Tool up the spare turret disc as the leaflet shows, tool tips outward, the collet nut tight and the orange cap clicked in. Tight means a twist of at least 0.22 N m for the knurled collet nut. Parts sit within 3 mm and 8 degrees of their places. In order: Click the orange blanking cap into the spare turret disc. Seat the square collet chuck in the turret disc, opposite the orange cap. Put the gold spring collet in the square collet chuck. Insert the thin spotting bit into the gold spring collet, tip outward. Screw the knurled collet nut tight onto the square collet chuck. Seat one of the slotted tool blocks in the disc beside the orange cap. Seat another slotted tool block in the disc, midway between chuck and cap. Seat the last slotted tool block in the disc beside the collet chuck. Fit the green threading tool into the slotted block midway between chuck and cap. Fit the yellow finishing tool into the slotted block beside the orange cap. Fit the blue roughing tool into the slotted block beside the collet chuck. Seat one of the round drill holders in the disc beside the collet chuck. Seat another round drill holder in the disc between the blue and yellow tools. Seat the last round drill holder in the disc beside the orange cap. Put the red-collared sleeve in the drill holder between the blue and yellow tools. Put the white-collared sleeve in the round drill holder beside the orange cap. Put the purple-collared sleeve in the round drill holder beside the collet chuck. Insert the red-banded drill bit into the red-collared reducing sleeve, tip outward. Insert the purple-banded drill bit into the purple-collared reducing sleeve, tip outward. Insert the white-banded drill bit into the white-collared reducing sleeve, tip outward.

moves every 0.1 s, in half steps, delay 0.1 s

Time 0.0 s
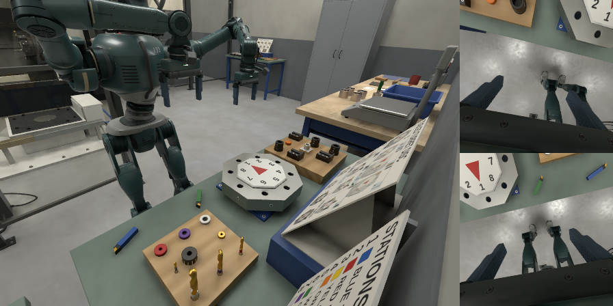C531 R465555415500600499429500430110e397498385 L520572485500600500429500429110e506501557

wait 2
R500498500e499504502 L500498500e499506502
Re498510503 Le496512502
Re498514506 Le495516503
Re498516506 Le495520503
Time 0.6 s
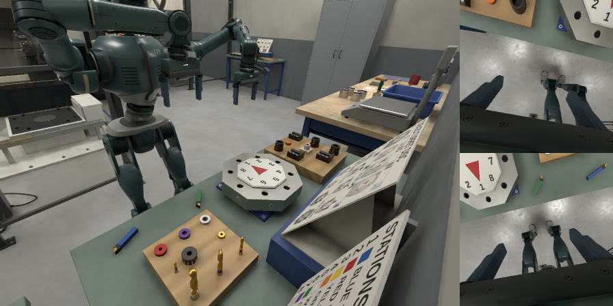C531 R465555415500600499429500430110e397499385 L520572485500600499429500430110e505503557

Re498520506 Le493524502
Re498524509 L501498498e493526502
Re498526509 Le492528501
Re498526512 Le492528501
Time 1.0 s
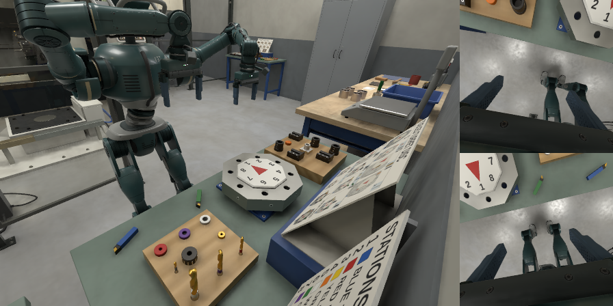C531 R465555415500600499429500430110e396503386 L520572485500600499429500429110e504508558

Re498526512 L500500500e492528501
Re500526510 Le493528499
Re500524510 Le493524499
Re501520508 L501502498e494522498
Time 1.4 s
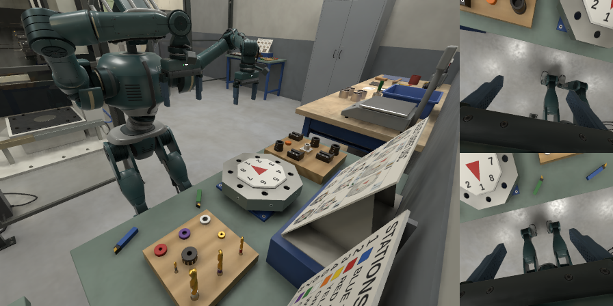C531 R465555415500600499429500430110e396509389 L520572485500600499429500430110e502514558

R500502500e501518508 Le497518498
Re501514506 Le496514499
hold
hold
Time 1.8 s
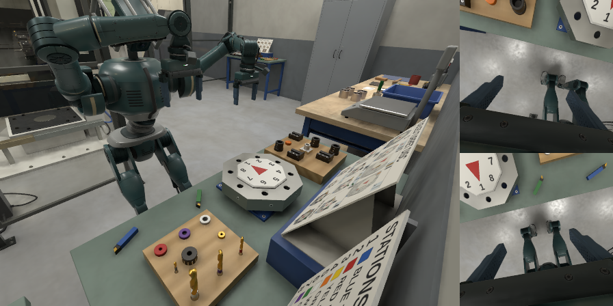C531 R465555415500600500429500430110e396513390 L520572485500600499429500430110e501518558

hold
hold
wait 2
B502501501
B510504503
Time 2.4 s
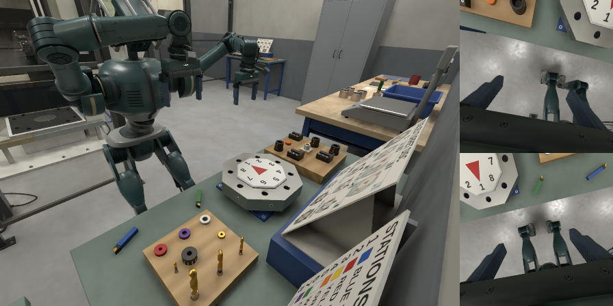C531 R465555415500600499429500430110e396513390 L520572485500600499429500430110e501518558

B522508507
B534513511
B545517515
B552520517
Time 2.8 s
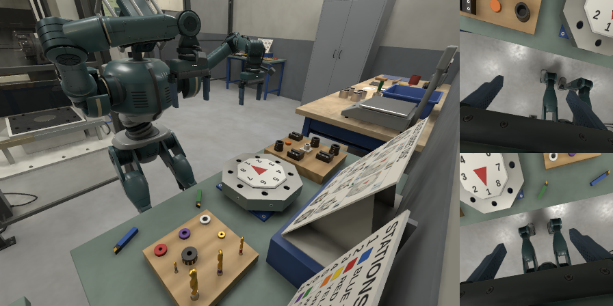C531 R474555413501600499430500428110e406513387 L528572484501600499430500428110e508518556

B557522519
B559523519
B559523519
B555522518
